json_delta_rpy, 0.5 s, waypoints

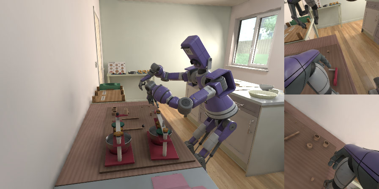R 531 -222 193, -1 0 -100, 100 0 -1, 38, tips 15 20 124, 24 73 125, 6 73 126, -10 40 66. L 476 -25 94, -37 5 -93, -18 98 12, 55, tips 15 1 125, 15 -94 125, 6 -44 74, -10 -40 66. Base. Camera 800 1172 542, -17 -95 -28, -99 17 0

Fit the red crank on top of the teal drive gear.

{"right": {"position": {"x": 0.0, "y": -0.1, "z": -0.1}, "thumb": {"thumb_x": -0.3, "thumb_y": 0.4, "thumb_z": 0.7}, "middle": {"middle_x": 0.0, "middle_y": -0.1, "middle_z": 0.0}, "ring": {"ring_x": 0.0, "ring_y": 0.3, "ring_z": -0.6}}, "left": {"position": {"x": -4.6, "y": -25.6, "z": -1.8}, "rotation": {"roll": -4.0, "pitch": 4.5, "yaw": -21.2}, "thumb": {"thumb_x": 0.0, "thumb_y": 0.3, "thumb_z": 0.1}, "index": {"index_x": 0.2, "index_y": 0.4, "index_z": 0.1}, "middle": {"middle_x": 0.0, "middle_y": 0.0, "middle_z": 0.4}, "ring": {"ring_x": 0.0, "ring_y": 0.0, "ring_z": 0.1}}, "base": {"forward": 0.2, "left": 0.2, "turn_left": 0.0}}
